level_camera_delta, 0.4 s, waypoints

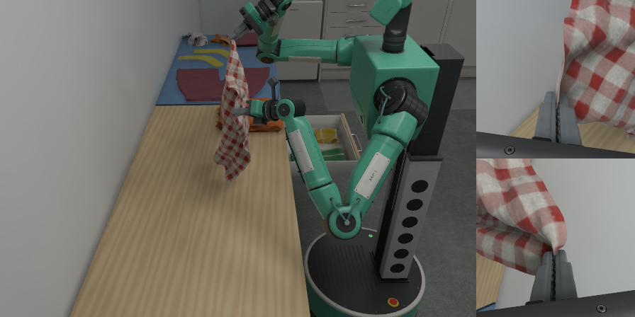R -31 487 1477, -79 60 -13, -50 -75 -44, 2. L -19 668 1253, -79 31 54, 61 55 57, 2. Base. Camera 1896, -2 57 82, 100 3 0

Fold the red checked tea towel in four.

R524519508495499497498 L520475479470501505501 B500500500
